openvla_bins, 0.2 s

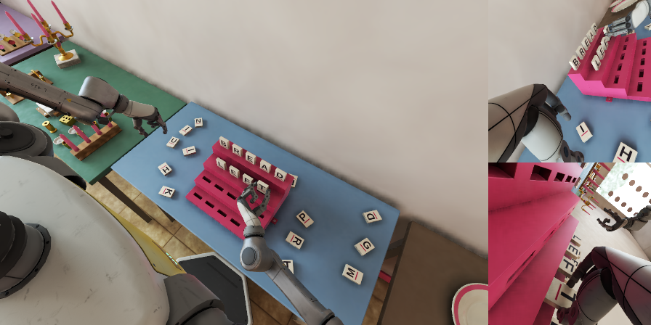R 60 93 780, 56 -70 45, -83 -49 27, 21, tips 14 24 134, 17 74 136, 7 48 68, -11 46 60. L -350 -117 859, 1 55 83, -97 21 -13, 36, tips 13 -15 134, 16 -87 136, 6 -47 80, -11 -43 71. Base. Camera 852, -2 -55 -83

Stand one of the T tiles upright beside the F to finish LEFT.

128 130 131 129 127 129 16 128 128 128 128 128 128 128 128 128 128 128 128 128 128 128 128 128 128 87 128 128 128 128 128 128 128 128 128 128 128 128 128 128 128
